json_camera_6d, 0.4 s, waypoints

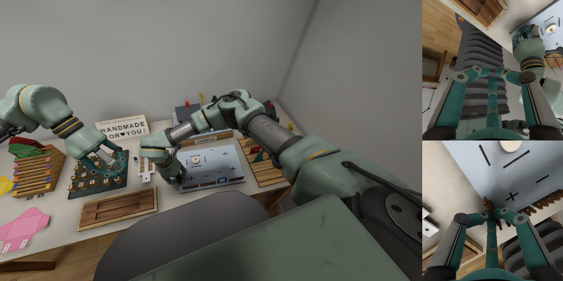R -143 160 680, 15 58 80, 65 55 -52, 0, tips 0 -8 145, 8 4 146, -6 1 145. L -276 87 472, 48 73 48, 12 -60 79, 14, tips 0 15 147, 13 -7 146, -13 -7 147. Base. Head -20 52. Camera 671, 0 -61 -79
{"right": {"position": [-0.143, 0.160, 0.680], "rotation": [0.744, -0.602, 0.290, 0.650, 0.554, -0.520], "gripper": 0.000, "thumb": [0.000, -0.008, 0.145], "index": [0.008, 0.004, 0.146], "middle": [-0.006, 0.001, 0.145]}, "left": {"position": [-0.276, 0.087, 0.472], "rotation": [-0.867, 0.323, 0.380, 0.120, -0.604, 0.788], "gripper": 0.014, "thumb": [0.000, 0.015, 0.147], "index": [0.013, -0.007, 0.146], "middle": [-0.013, -0.007, 0.147]}, "base": [0.000, 0.000, 0.000], "head": [-0.349, 0.907]}

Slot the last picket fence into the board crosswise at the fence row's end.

{"right": {"position": [-0.143, 0.166, 0.684], "rotation": [0.730, -0.611, 0.306, 0.671, 0.559, -0.487], "gripper": 0.022, "thumb": [0.000, 0.011, 0.132], "index": [-0.020, -0.011, 0.124], "middle": [0.020, -0.012, 0.124]}, "left": {"position": [-0.276, 0.087, 0.472], "rotation": [-0.868, 0.322, 0.378, 0.120, -0.603, 0.789], "gripper": 0.014, "thumb": [0.000, 0.016, 0.146], "index": [0.014, -0.008, 0.147], "middle": [-0.013, -0.007, 0.147]}, "base": [0.000, 0.000, 0.000], "head": [-0.348, 0.907]}
